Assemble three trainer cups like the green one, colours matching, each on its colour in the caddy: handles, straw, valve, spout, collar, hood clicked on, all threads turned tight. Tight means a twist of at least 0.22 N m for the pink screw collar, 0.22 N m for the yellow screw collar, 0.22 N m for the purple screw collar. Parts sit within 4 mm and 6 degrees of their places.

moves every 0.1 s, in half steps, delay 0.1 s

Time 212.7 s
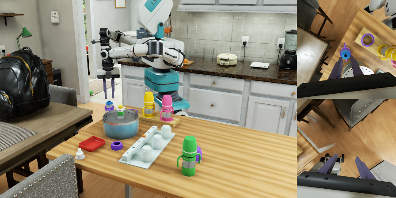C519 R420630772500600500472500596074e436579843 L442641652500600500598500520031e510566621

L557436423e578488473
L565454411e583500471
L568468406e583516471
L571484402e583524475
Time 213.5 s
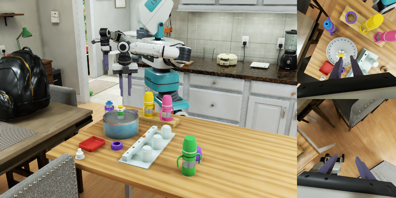C519 R420630772500600500473500596074e436579843 L472631612500600501598500520031e546575610

L568542408
L564556412
L558568418
L549582430
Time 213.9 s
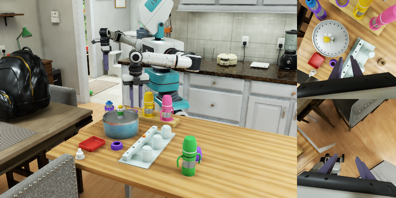C519 R420630772500600500473500596074e436579843 L484641594500600501598500520031e556583610

L542594444
L528594463
L515584479
L506560489
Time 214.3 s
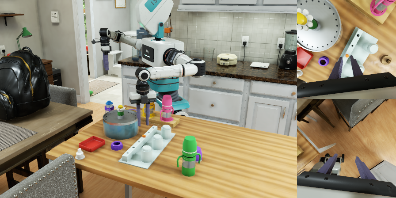C519 R420630772500600500473500596074e436579843 L492663583501600500598499520031e562590610

L503536497
L500516500
hold
hold
